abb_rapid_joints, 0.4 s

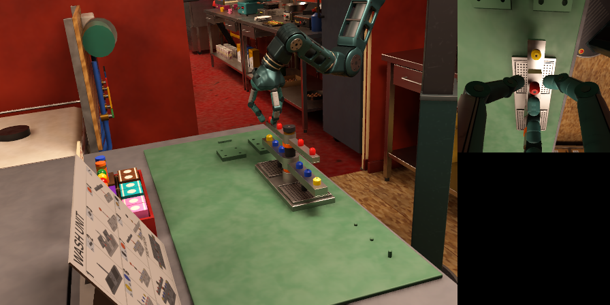R joints -62 25 97 -31 -95 -138, 344 379 1051, 0 -1 -100, -98 -17 0, 30, tips 0 -23 152, 20 12 153, -20 11 152. Torso joints 830. Base. Camera -92 1678 1487, 38 -85 -37, -92 -38 -9
MoveAbsJ [-62.1,25.2,97.3,-30.6,-94.9,-138.4], vmax, fine, tool0;
g_MoveTo 29.8;
Set_thumb [0.0,-23.4,152.3];
Set_index [20.3,11.7,152.7];
Set_middle [-19.6,11.3,152.3];
Set_torso [830.0];
Set_base [0.0,0.0,0.0];

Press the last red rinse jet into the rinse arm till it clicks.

MoveAbsJ [-61.8,25.3,107.3,-28.9,-101.7,-146.4], vmax, fine, tool0;
g_MoveTo 48.3;
Set_thumb [0.0,-34.3,152.4];
Set_index [29.9,17.3,152.8];
Set_middle [-30.1,17.1,152.4];
